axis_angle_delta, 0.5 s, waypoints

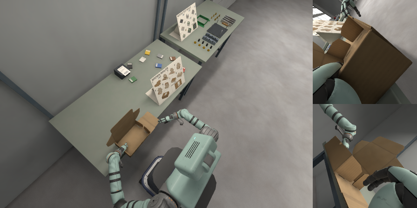R 356 -276 820, 38 48 -79, 46 65 61, 70, tips 13 -2 104, 18 80 105, 3 80 105. L 460 107 793, 17 -3 -98, -9 99 -5, 63, tips 12 -2 104, 18 -77 105, 4 -77 105. Base. Camera 203 233 2045, 22 -44 -87, -78 -61 11

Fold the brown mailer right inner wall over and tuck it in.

right position: -2.4 -1.8 -7.0; rotation: 0.61 -0.43 -0.66 16.5; gripper: 7.0; thumb: 0.0 0.0 0.0; index: 0.0 0.0 0.0; middle: 0.0 0.1 0.0
left position: -0.1 0.2 -0.8; rotation: -0.07 -0.78 -0.62 0.4; gripper: 5.9; thumb: 0.4 -0.1 0.0; index: 0.1 0.3 0.0; middle: 0.0 0.1 0.0
base: 0.0 0.0 -0.1
